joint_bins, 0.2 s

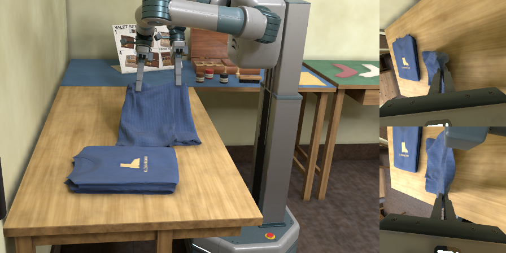R joints 105 13 -112 132 70 -43 128, 379 106 188, 0 47 -88, -1 -88 -47, 6. L joints 100 13 -112 109 87 -97 -89, 546 114 165, 13 47 -87, -1 -88 -47, 7. Torso joints 739. Base. Camera 638 1882 710, -16 -91 -37, -99 16 5

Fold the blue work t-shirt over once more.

120 138 122 133 114 128 128 10 122 118 126 119 125 128 130 13 128 128 128 128
